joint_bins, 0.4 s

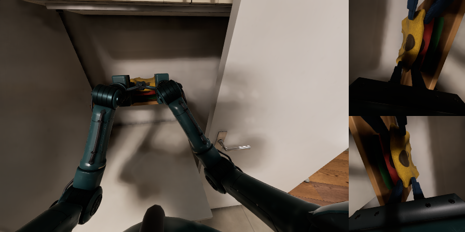R joints 47 -7 -28 96 -10 -71 -64, 643 -11 1233, 95 15 -27, 28 0 96, 24. L joints 43 1 -18 104 -2 -72 -73, 642 106 1234, 95 -13 -27, -27 -1 -96, 24. Torso joints 500. Base. Head -8 36. Camera 115 -12 1443, 80 -11 -59, -14 -99 0

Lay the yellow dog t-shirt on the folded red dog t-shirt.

131 127 129 129 129 125 127 84 132 128 128 128 129 124 128 84 128 128 128 128 128 128
